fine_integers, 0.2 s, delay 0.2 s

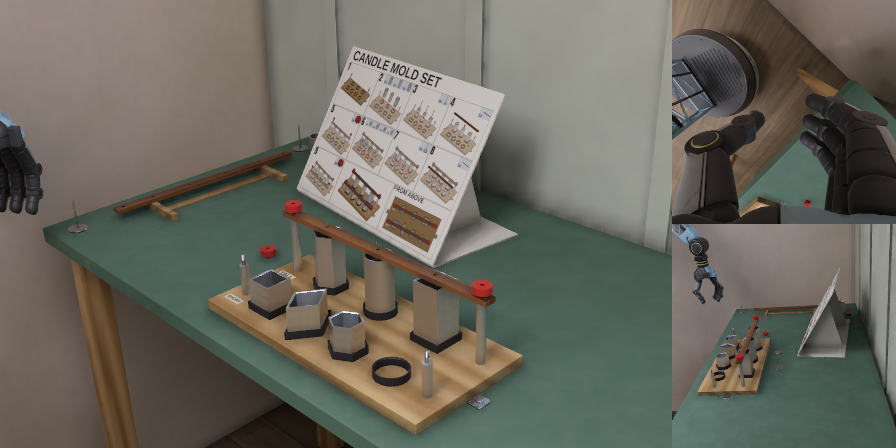R 490 -94 110, 4 -1 -100, 92 -38 4, 51, tips 0 -39 176, 30 36 178, 0 36 178, -30 36 178. Base. Camera -976 -466 719, 90 -11 -43, -15 -99 -5
48965,-9350,11026,25895,17270,381,5143,0,-3872,17572,3034,3640,17815,0,3601,17814,-3034,3603,17840,0,0,0

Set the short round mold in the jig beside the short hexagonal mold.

49059,-9526,11012,25914,17273,398,5137,0,-3923,17523,3034,3650,17809,0,3591,17820,-3034,3592,17846,2791,-162,-1172
